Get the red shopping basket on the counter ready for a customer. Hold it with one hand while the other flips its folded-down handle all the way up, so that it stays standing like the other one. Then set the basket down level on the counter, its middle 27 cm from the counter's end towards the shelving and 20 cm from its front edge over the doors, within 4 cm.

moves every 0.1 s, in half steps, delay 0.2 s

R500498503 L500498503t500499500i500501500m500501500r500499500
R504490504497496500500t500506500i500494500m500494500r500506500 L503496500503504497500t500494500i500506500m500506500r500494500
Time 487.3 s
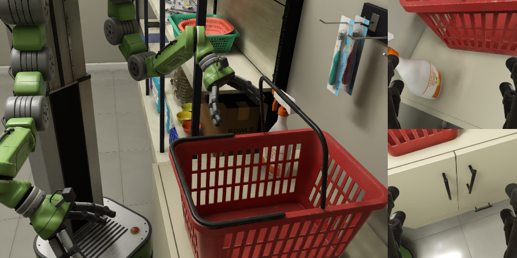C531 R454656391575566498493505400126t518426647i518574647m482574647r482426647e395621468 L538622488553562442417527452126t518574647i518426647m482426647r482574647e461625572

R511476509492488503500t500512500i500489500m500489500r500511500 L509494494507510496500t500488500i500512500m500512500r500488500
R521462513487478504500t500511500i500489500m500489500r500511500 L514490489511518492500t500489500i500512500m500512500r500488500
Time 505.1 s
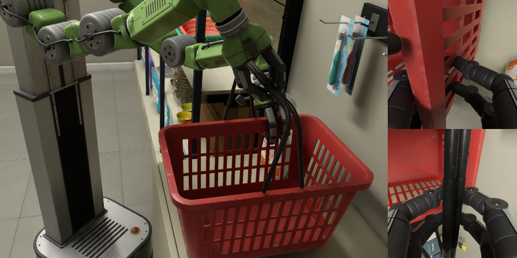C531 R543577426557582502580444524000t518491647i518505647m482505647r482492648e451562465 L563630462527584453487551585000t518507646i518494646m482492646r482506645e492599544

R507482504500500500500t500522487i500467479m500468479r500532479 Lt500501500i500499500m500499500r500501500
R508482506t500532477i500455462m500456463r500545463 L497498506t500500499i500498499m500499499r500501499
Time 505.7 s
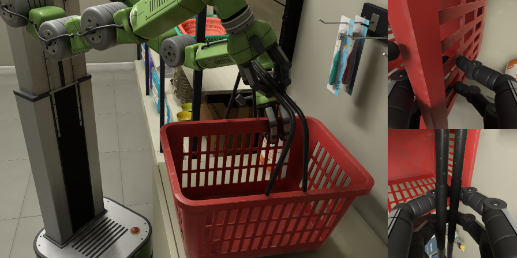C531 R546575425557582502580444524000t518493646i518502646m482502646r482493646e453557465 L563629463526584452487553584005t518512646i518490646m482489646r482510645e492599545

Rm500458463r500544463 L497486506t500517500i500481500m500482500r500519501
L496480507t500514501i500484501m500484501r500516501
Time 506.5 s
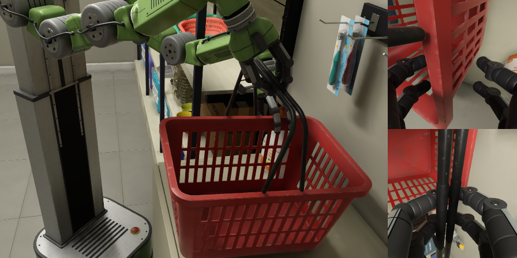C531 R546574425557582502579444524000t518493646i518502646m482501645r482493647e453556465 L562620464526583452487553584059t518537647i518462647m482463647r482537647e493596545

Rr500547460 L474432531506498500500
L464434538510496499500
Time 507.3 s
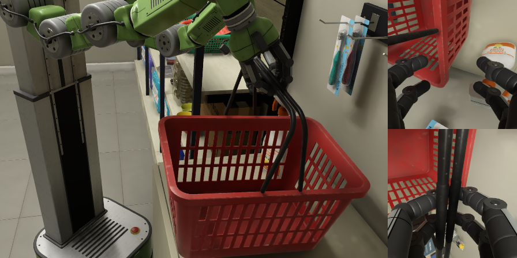C531 R546574425557582502579444524000t518493646i518502646m482501645r482492647e453556465 L546597482530588463484543589059t518537647i518462646m482462647r482537647e485592548

L428500569506500500500
L433504563
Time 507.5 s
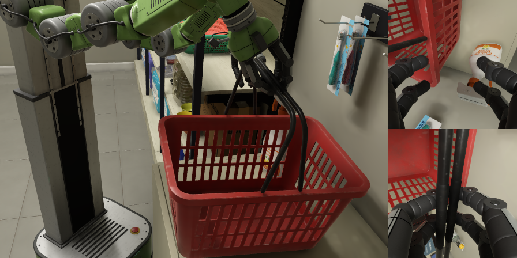C531 R546574425557582502579444524000t518493646i518502646m482501645r482492647e453556465 L541597487531588464483542589059t518537647i518462646m482462647r482537647e480594552

L443506553
L459504538
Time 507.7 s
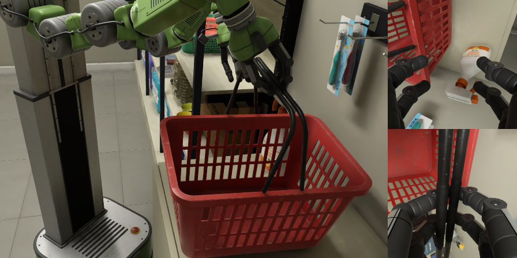C531 R546574425557582502579444524000t518493646i518502646m482501645r482492647e453556465 L534597493531588465483541590059t518537647i518462646m482462647r482537647e475596557

L477504520
hold
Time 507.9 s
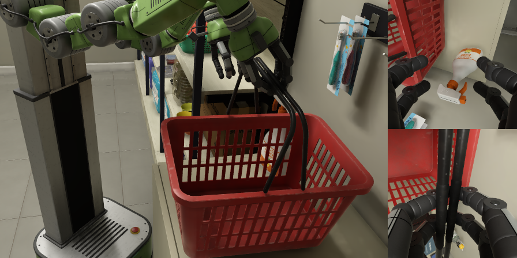C531 R546574426557582502579444524000t518493646i518502646m482501645r482492647e453556465 L528597498531589466483541590059t518537647i518462646m482462647r482537647e471597560

hold
hold
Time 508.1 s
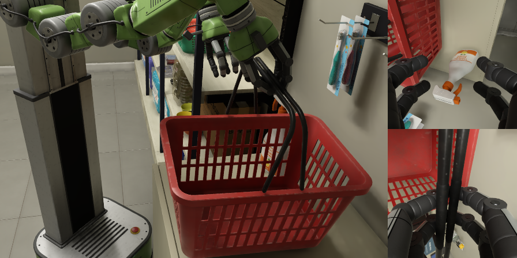C531 R546574426557582502579444524000t518493646i518502646m482501645r482492647e453556465 L527598500531589466483540590059t518537647i518462646m482462647r482537647e471597561

hold
hold
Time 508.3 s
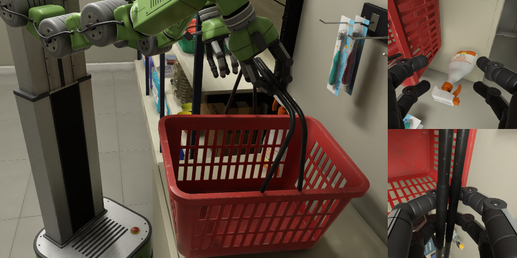C531 R546574425557582502580444524000t518493646i518502646m482501645r482492647e453556465 L527598499531589466483540590059t518537647i518462646m482462647r482537647e471597561

R493492507 L496498507
hold
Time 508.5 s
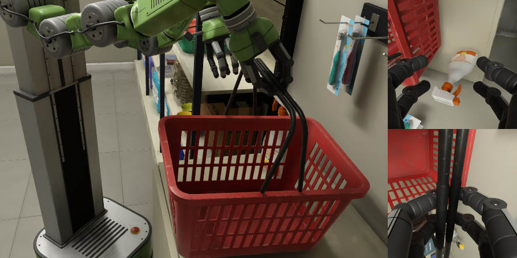C531 R546574425557582502580444524000t518493646i518502646m482501645r482492647e453556465 L527598499531589466483540590059t518537647i518462646m482462647r482537647e471597561

hold
R494494503500500503500
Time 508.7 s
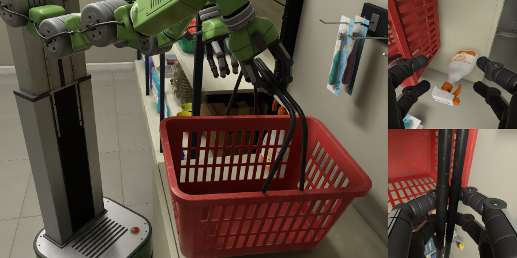C531 R546574426557582502579444524000t518493646i518502646m482501645r482492647e453556465 L527598500531589466483540590059t518537647i518462646m482462647r482537647e471597561

hold
hold
